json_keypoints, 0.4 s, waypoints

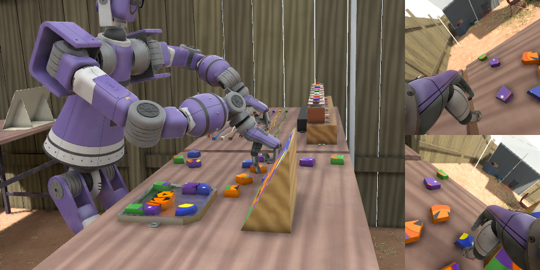R 529 96 885, 0 0 -100, 96 27 0, 27, tips 15 17 124, 15 76 125, 6 44 74, -10 40 66. L 377 401 938, 0 0 -100, -94 -34 0, 22, tips 15 -21 124, 16 -73 125, 6 -44 74, -10 -40 66. Base. Camera 976 -1072 1252, -49 85 -20, 87 49 -6
{"right": {"points": [529.1, 96.0, 1005.1, 506.2, 89.8, 885.1, 551.8, 102.8, 885.1], "thumb": [15.2, 17.4, 124.5], "index": [15.3, 76.1, 125.4], "middle": [6.3, 43.6, 74.3], "ring": [-10.1, 40.2, 66.2]}, "left": {"points": [376.8, 401.6, 1058.0, 356.8, 394.2, 938.0, 396.5, 408.8, 937.9], "thumb": [15.3, -20.9, 123.9], "index": [15.6, -72.7, 125.2], "middle": [6.0, -43.5, 74.1], "ring": [-10.0, -40.3, 66.0]}, "base": [0.0, 0.0, 0.000]}

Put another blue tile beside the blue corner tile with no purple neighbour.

{"right": {"points": [528.4, 95.0, 988.0, 505.7, 89.1, 868.0, 551.4, 102.1, 868.1], "thumb": [15.3, 17.8, 125.0], "index": [15.3, 76.2, 125.4], "middle": [6.5, 43.7, 73.7], "ring": [-10.1, 40.2, 66.3]}, "left": {"points": [377.1, 401.0, 1057.9, 357.0, 393.8, 937.9, 396.6, 408.5, 937.9], "thumb": [15.4, -21.0, 124.0], "index": [15.5, -71.7, 125.2], "middle": [5.8, -43.9, 73.5], "ring": [-10.0, -40.2, 66.1]}, "base": [0.0, 0.1, 0.000]}
